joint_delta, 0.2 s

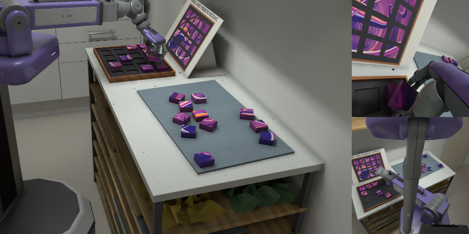R joints -50 85 59 -35 -69 70, 507 407 85, 1 0 -100, 98 -19 1, 44, tips 15 14 122, 24 74 123, 6 74 123, -8 29 64, -17 31 56. Torso joints 695. Base. Camera 916 -1380 827, -15 85 -50, 98 20 5

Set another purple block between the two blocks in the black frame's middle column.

R442502534476367681485t503524494i498486498m499488497r499500498l500500500 B500500500
